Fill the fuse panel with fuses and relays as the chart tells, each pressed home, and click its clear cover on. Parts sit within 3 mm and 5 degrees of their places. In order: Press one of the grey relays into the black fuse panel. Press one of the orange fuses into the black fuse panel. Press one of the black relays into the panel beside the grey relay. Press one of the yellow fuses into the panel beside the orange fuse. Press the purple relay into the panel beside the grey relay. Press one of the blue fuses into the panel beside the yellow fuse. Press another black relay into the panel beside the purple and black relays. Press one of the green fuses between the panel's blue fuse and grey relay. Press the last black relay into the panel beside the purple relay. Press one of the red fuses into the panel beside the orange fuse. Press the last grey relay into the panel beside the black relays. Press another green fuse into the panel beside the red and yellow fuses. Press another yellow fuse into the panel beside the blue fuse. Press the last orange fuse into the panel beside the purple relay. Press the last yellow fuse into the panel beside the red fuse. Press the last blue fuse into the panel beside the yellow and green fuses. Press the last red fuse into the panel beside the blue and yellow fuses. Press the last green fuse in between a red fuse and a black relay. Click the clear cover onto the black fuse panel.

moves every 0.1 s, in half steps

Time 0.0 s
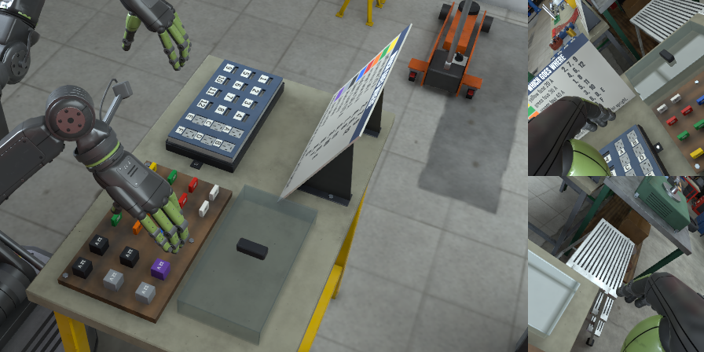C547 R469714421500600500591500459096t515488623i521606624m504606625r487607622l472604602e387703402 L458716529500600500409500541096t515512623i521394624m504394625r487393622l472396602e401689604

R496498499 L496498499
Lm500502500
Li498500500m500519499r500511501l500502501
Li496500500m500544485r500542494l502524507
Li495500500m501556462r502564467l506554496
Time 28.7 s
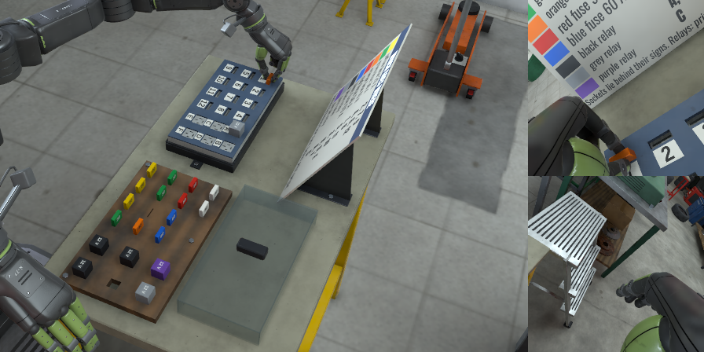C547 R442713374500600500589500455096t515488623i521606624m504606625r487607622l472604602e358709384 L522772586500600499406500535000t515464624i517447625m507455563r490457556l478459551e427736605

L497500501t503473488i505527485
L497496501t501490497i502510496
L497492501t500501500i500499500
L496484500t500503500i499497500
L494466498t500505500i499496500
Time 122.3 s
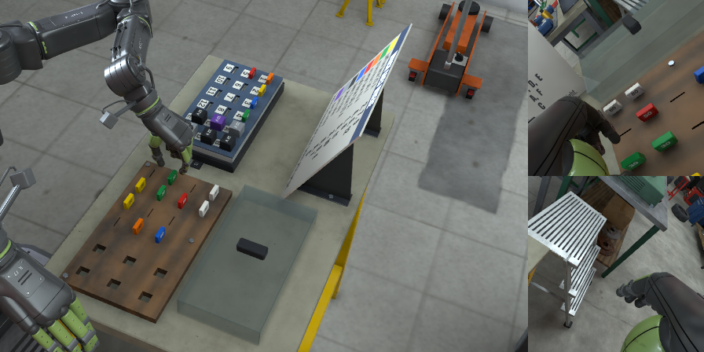C547 R442713374500600500589500455096t515488623i521606624m504606625r487607622l472604602e359709384 L469771507500600500407500538020t515478624i515429625m506457574r490460566l478461559e438734592

hold
hold
L497514501t500495500i500505500
L496528500
L496528500i500505500
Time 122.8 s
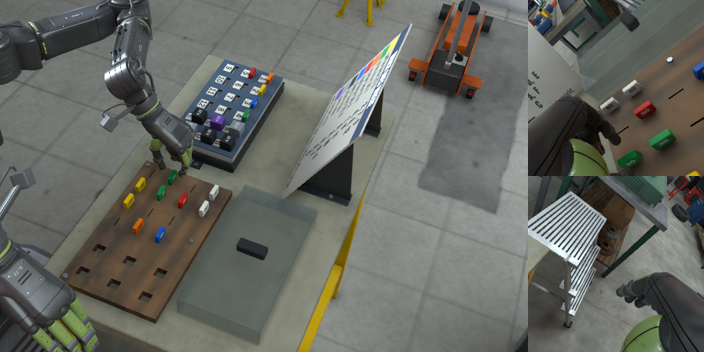C547 R442713374500600500589500455096t515488623i521606624m504606625r487607622l472604602e359709384 L468774507500600500407500538016t515475624i515432625m506457574r490460566l478461559e438735592

L497522501t500496500i500505500
L497512501t500496500i500505500
L498504499t500496500i500505500
Lt500496500i501506500
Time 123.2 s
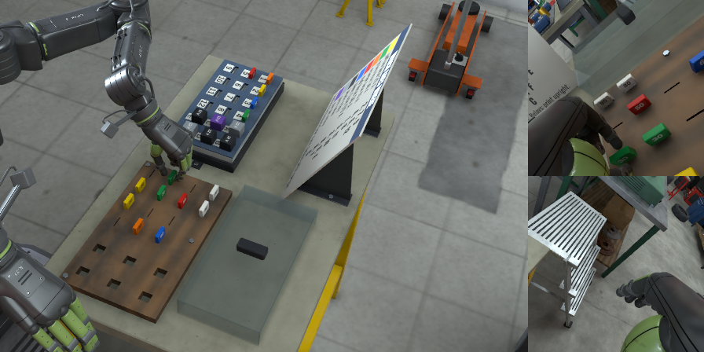C547 R442713374500600500589500455096t515488623i521606624m504606625r487607622l472604602e359709384 L468778507500600500407500538008t515470624i515437626m506457574r490460566l478461559e437737593

Lt500496500i501506500
Lt500496500i501506500
Lt500496500i501506500
Lt500496500i501506500
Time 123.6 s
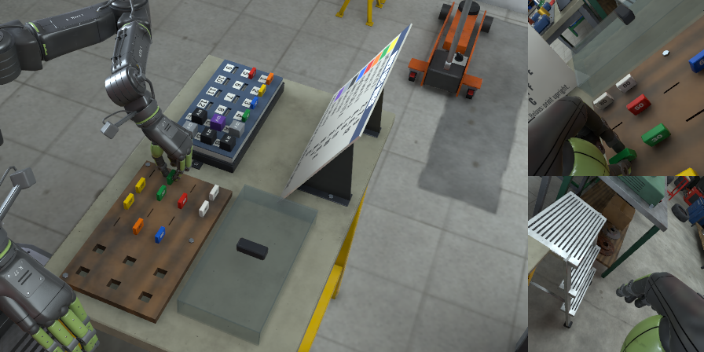C547 R442713374500600500589500455096t515488623i521606624m504606625r487607622l472604602e359709384 L468778507500600500407500538001t515466624i516444626m506457574r490460566l478461559e437737593

Lt500499500i500502499
Lt500495498i500506497
L497498501t501491497i502510496m500500497r500500497l501499498
Lt501488496i502511495
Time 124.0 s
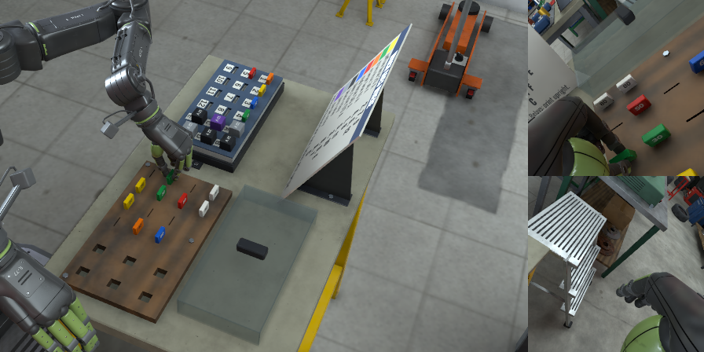C547 R442714374500600500589500455096t515488623i521606624m504606625r487607622l472604602e359709384 L468778507500600500407500538000t515466624i516445626m506457573r490460565l478461559e437737593

L497496501m500500497r500500497l501499497
Re502500501 L497480501t501488496i502512495m500500497r500500497e500486500
L499462502t501489497m500500497r500500497l500500498
L502444505m500500497r500500497l500500498
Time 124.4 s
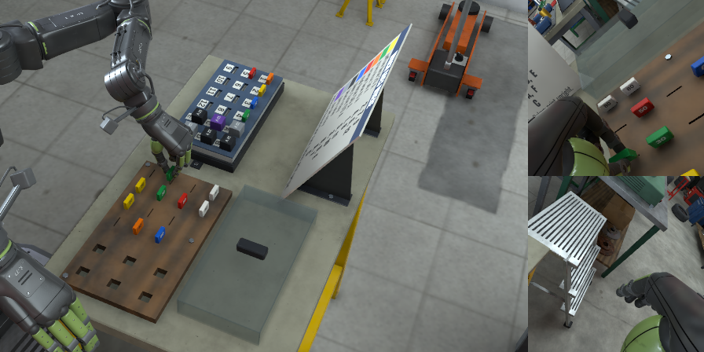C547 R442714374500600500589500455096t515488623i521606624m504606625r487607622l472604602e359709384 L468774507500600500407500538000t515465624i517446626m506457569r490460562l479460556e437734593

L506432513
L518434535i501512496m500500497r500499497l500499498
L530442559
L538462578500498500500
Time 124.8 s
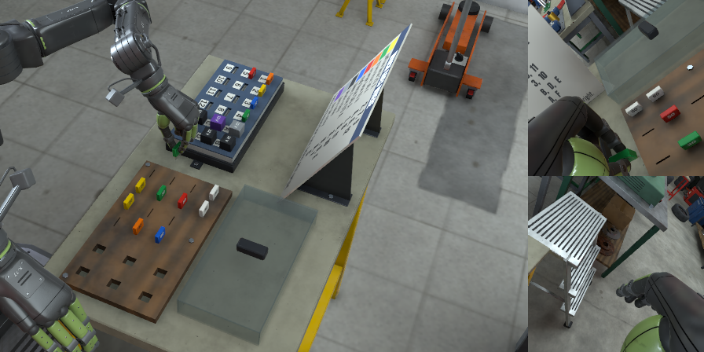C547 R442714374500600500589500455096t515488623i521606624m504606625r487607622l472604602e359709384 L472760514500600500407500538000t515464624i517445626m506457566r490460558l478459553e434731597

L543482586m500499498r500499498l500499498
L545494587
L543498586
L544498589500498500500t502489496m500499498r500499499
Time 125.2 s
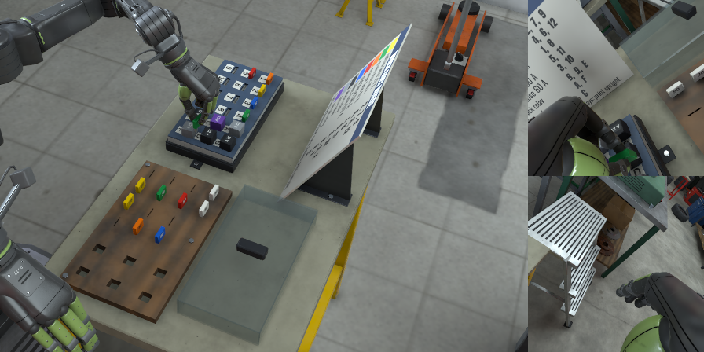C547 R442713374500600500589500455096t515488623i521606624m504606625r487607622l472604602e359709384 L482758534500600500407500537000t515465624i517445626m506456564r490459557l478458551e425734607

L544498589
L543498586501498498500
L543498586
L544498584
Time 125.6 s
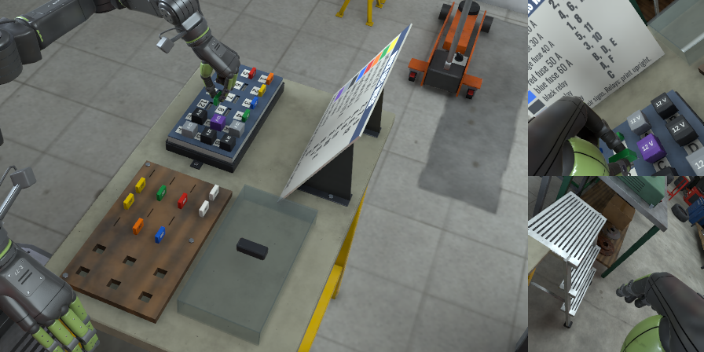C547 R442713374500600500589500455096t515488623i521606624m504606625r487607622l472604602e359709384 L492758553500600500407500536000t515464624i517445626m506455562r490458556l478458551e418735612

L543498586
L541500586
L540502583500498500500
L533510569
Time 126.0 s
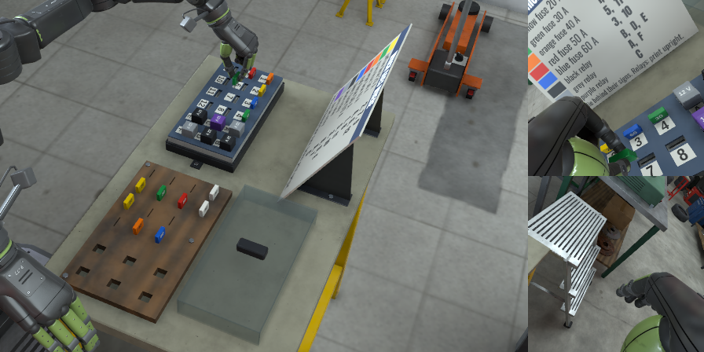C547 R442713374500600500589500455096t515488623i521606624m504606625r487607622l472604602e359709384 L502759572500600499406500535000t515464624i517445626m506455562r490458556l478458551e416735613

L523518550
L512520529t503489497r499499500
L503518508
L497510501
